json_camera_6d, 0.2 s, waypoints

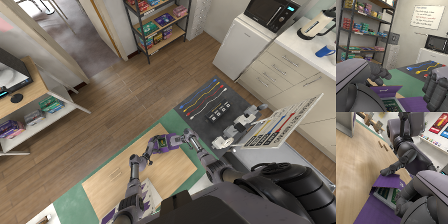R 32 279 968, -30 37 88, -93 9 -35, 8, tips 16 18 108, 22 42 64, 5 40 64, -11 38 59, -27 36 54. L -59 269 934, 77 -4 63, 14 98 -11, 96, tips 16 19 120, 27 -114 120, 5 -115 121, -17 -115 117, -41 -108 99. Base. Camera 1026, 0 -33 -94
{"right": {"position": [0.032, 0.279, 0.968], "rotation": [0.208, 0.924, -0.320, -0.931, 0.087, -0.354], "gripper": 0.008, "thumb": [0.016, 0.018, 0.108], "index": [0.022, 0.042, 0.064], "middle": [0.005, 0.040, 0.064], "ring": [-0.011, 0.038, 0.059], "little": [-0.027, 0.036, 0.054]}, "left": {"position": [-0.059, 0.269, 0.934], "rotation": [0.620, -0.169, -0.766, 0.138, 0.985, -0.106], "gripper": 0.096, "thumb": [0.016, 0.019, 0.120], "index": [0.027, -0.114, 0.120], "middle": [0.005, -0.115, 0.121], "ring": [-0.017, -0.115, 0.117], "little": [-0.041, -0.108, 0.099]}, "base": [0.000, 0.000, 0.000]}

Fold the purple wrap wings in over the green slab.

{"right": {"position": [0.032, 0.280, 0.969], "rotation": [0.209, 0.924, -0.320, -0.929, 0.085, -0.359], "gripper": 0.008, "thumb": [0.015, 0.018, 0.108], "index": [0.021, 0.042, 0.064], "middle": [0.005, 0.040, 0.064], "ring": [-0.011, 0.037, 0.059], "little": [-0.027, 0.036, 0.055]}, "left": {"position": [-0.062, 0.272, 0.937], "rotation": [0.625, -0.164, -0.763, 0.132, 0.986, -0.104], "gripper": 0.096, "thumb": [0.015, 0.030, 0.114], "index": [0.026, -0.103, 0.126], "middle": [0.005, -0.104, 0.126], "ring": [-0.017, -0.115, 0.116], "little": [-0.039, -0.099, 0.105]}, "base": [0.000, 0.000, 0.001]}
